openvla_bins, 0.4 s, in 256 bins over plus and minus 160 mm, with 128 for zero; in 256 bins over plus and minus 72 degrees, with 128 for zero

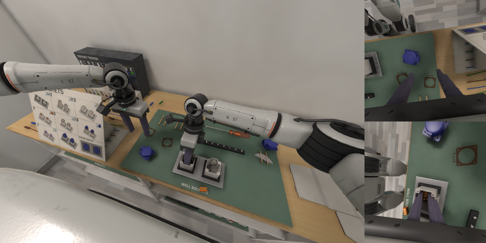R 22 168 510, -9 85 52, 29 -48 83, 17. L -191 43 543, 0 68 74, -95 -22 20, 68. Base. Camera 544, 0 -68 -74

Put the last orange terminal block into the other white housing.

128 120 121 136 130 127 34 128 128 128 128 128 128 135 128 128 128
